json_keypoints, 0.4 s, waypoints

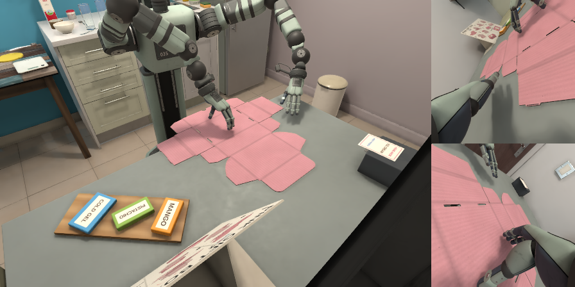R 494 36 848, 3 -4 -100, 90 44 1, 81, tips 13 -11 103, 18 89 104, 4 90 105, -11 90 102. L 534 335 834, 6 -6 -100, -73 68 -8, 24, tips 46 -87 62, 22 -120 83, 4 -128 86, -15 -120 85. Base. Camera 1153 -326 1379, -68 35 -65, 47 88 -3
{"right": {"points": [490.6, 41.1, 967.7, 448.7, 14.2, 847.5, 539.1, 58.4, 848.2], "thumb": [12.6, -10.7, 103.2], "index": [17.8, 89.1, 104.2], "middle": [3.6, 89.9, 105.0], "ring": [-10.6, 89.9, 102.2]}, "left": {"points": [527.6, 342.0, 954.0, 518.1, 349.6, 832.6, 550.5, 319.4, 836.3], "thumb": [46.2, -87.0, 62.5], "index": [22.0, -119.9, 82.5], "middle": [3.7, -128.2, 85.9], "ring": [-14.6, -119.7, 84.6]}, "base": [0.0, 0.0, 0.000]}

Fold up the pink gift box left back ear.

{"right": {"points": [477.4, 45.1, 954.1, 445.0, 19.9, 830.6, 534.7, 64.7, 838.9], "thumb": [12.5, -10.3, 103.3], "index": [18.2, 89.2, 104.6], "middle": [2.8, 89.1, 105.8]}, "left": {"points": [543.0, 357.5, 938.2, 544.2, 354.6, 816.3, 568.9, 320.4, 825.0], "thumb": [46.7, -87.2, 61.8], "index": [21.8, -117.4, 84.2], "middle": [3.7, -128.4, 85.7], "ring": [-14.6, -122.0, 81.4]}, "base": [-0.1, 0.2, 0.000]}
